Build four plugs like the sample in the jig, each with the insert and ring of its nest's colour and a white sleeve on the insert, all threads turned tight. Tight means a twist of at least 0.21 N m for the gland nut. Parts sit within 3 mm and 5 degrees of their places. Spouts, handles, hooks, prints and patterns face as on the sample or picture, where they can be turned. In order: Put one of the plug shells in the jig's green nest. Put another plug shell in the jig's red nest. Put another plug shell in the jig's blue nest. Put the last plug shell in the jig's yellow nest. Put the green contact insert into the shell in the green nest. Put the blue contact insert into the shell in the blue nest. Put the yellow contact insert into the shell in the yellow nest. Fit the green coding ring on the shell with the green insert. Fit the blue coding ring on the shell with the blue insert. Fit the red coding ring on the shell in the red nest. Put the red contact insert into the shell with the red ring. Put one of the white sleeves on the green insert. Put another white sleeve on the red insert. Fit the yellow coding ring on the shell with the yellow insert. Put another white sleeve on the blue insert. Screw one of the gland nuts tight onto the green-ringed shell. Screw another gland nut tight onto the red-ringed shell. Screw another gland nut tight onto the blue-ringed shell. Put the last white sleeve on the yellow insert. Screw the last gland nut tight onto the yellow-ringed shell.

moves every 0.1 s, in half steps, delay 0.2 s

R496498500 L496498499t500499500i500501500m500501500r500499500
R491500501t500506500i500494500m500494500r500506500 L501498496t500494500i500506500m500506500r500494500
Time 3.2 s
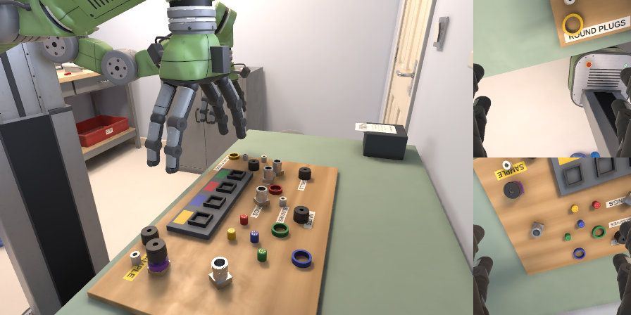C524 R487540352500600500559500580126t518426647i518574647m482574647r482426647e414493374 L489561469500600500441500420126t518574647i518426647m482426647r482574647e417526474

R484500503t500512500i500489500m500489500r500511500 L508498495500502500500t500488500i500512500m500512500r500488500
R471502504t500511500i500489500m500489500r500511500 L515500482500506500500t500489500i500512500m500512500r500488500
R456504505t500509499i500489499m500489499r500511499 L521500465500510500500t500491500i500511500m500511500r500489500
R435512502t500506500i500489500m500489500r500511500 L521500444500514500500t500494500i500511500m500511500r500489500
R415520499t500505500i500489500m500489500r500511500 L514500420499518497500t500495500i500511500m500511500r500489500
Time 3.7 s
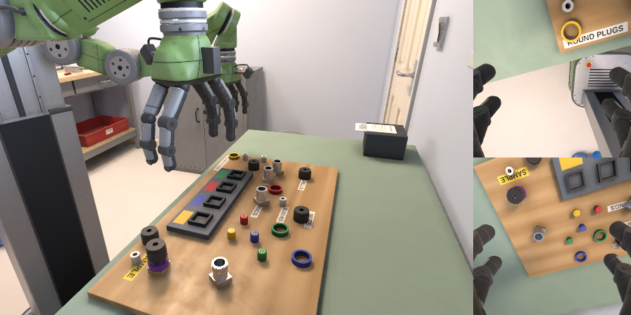C524 R483541353500600500559500580109t518438647i518562647m482562647r482438647e411495375 L492561466500600500438500421108t518562647i518438647m482438647r482562647e419526473

R406528495t500505500i500488500m500488500r500512500 L503502405499520497500t500495500i500511500m500511500r500489500
R405532491t500507500i500489500m500489500r500511500 L491500403501520498500t500493500i500511500m500511500r500489500e515504471
R407538491t500508500i500489500m500489500r500511500e460518504 L480500403498522499500t500492500i500511500m500511500r500489500e510506472
R408540490t500508500i500488500m500488500r500512500 L473502405498522499500t500492500i500511500m500511500r500489500e503506474
R410542490t500509500i500488500m500488500r500512500e457518508 L465502408498520499500t500491500i500512500m500512500r500488500e499504474
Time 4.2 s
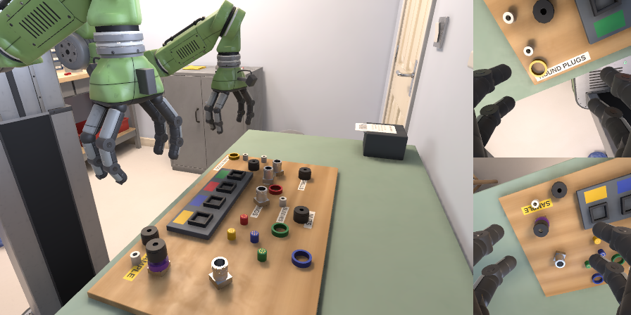C524 R461548352501600500559500580083t518447647i518546647m482546647r482454647e393506378 L494562444500600501426501433083t518553647i518454647m482454647r482546647e425525468

R410546490t500509500i500488500m500488500r500512500 L458504412498520499500t500491500i500512500m500512500r500488500
R417544493t500509500i500495500m500495500r500505500 L453502414498522499500t500491500i500506500m500506500r500494500
R427542495t500510500i500495500m500495500r500505500 L445504418498520499500t500490500i500506500m500506500r500494500
R444530494t500512500i500496500m500496500r500504500 L446500427498518499500t500488500
R460524498t500503500i500493499m500493499r500507499 L452502440499516502500t500496499i500508498m500508498r500492498
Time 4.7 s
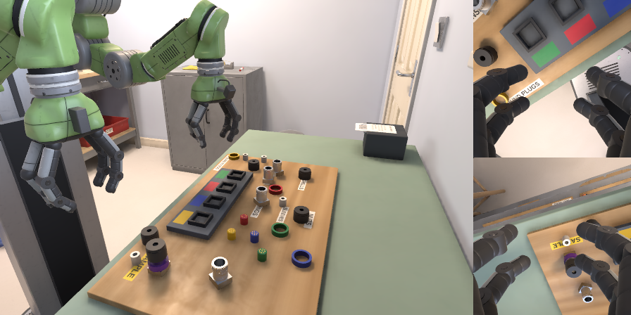C524 R438559350501600500559500580055t518461647i518532647m482532647r482468647e373517382 L484563419500600501414501449055t518539647i518468647m482468647r482532647e424526461

R477514500t500512497i500478494m500478494r500522494 L462502454499514502500t500487497i500521494m500521494r500479494e495504485
R491506501t500504500i500499500m500499500r500501500 L469500467497510501500t500497500i500501500m500501500r500500499e495508490
R497500501t500510498i500492498m500492498r500508498 L481500482498506499500t500491499i500507499m500507499r500493499
Rt500498501i500511502m500511502r500489502 L489500494t500502501i500489503m500489503r500511503
hold
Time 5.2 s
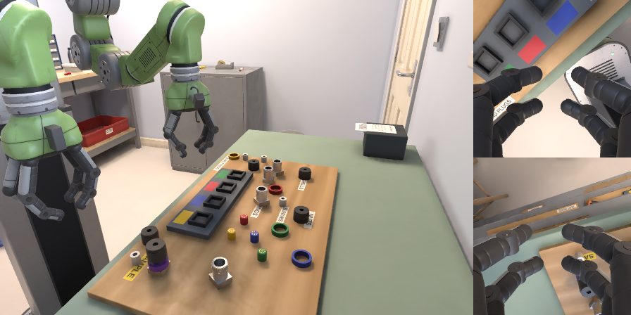C524 R431564349500600500559500580030t518474646i518519645m482519645r482481645e366522384 L473563406500600500408500460029t518526646i518481645m482481645r482520644e422527457

Ri500508502m500508502r500492502 Lt500504501
L499498502
hold
L499498502
hold
R497498503
hold
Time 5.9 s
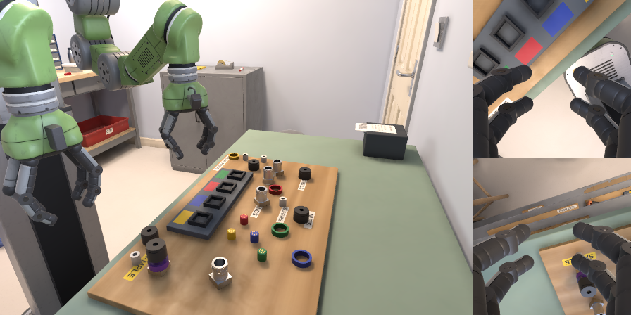C524 R431563349500600500559500580040t518472646i518528647m482528647r482472647e366522384 L473563405500600500408500461040t518528647i518472647m482472647r482528647e421527457

hold
L497498501
B503499505
B510497519
B520495538
B528493553
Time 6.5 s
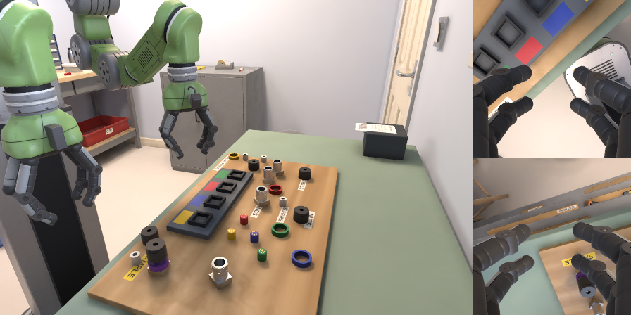C524 R432563350500600500559500581040t518472646i518528647m482528647r482472647e366522384 L473563406501600500408500460040t518528647i518472647m482472647r482528647e421527457

B532492560
B533492561
R500500500 B530493556
B523494544
B513496527
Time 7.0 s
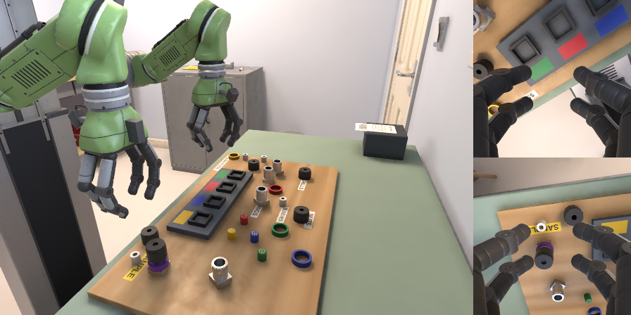C524 R459564353500600500543500590040t518472646i518528647m482528647r482472647e388522375 L489564416500600500417500444040t518528647i518472647m482472647r482528647e428527458

hold
hold
L495496502500500500500
hold
hold
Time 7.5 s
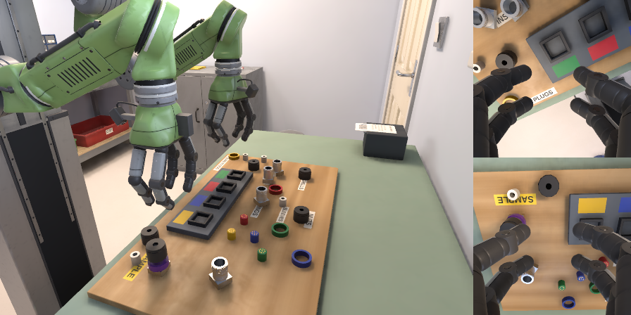C524 R470563358500600500535500594040t518472646i518528647m482528647r482472647e397522373 L495563423501600500422500437040t518528647i518472647m482472647r482528647e430527459

hold
hold
hold
hold
hold
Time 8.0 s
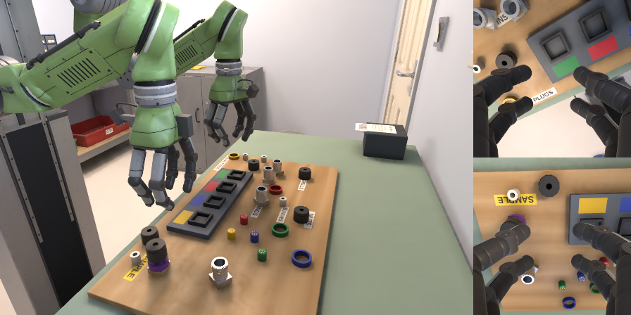C524 R471564357500600500535500594040t518472646i518528647m482528647r482472647e398522373 L495563423500600500422500437040t518528647i518472647m482472647r482528647e431527458

R505500493t500504501i500495500m500495500r500505500 L515502506500516500500t500496500i500504500m500504500r500496500
R514500484 L536508511500534500500t500493499i500510498m500510498r500491498
R525502473t500501500i500498500m500498500r500502500 L561518518500552500500t500498500i500502500m500502500r500498500e546508491
R533504463t500506498i500490497m500490497r500510497 L581526523500564500500t500495499i500507499m500507499r500494499
R541506451t500501500i500499500m500499500r500501500e523498489 L593534526500570500500t500500501i500498501m500498501r500501501e567506491
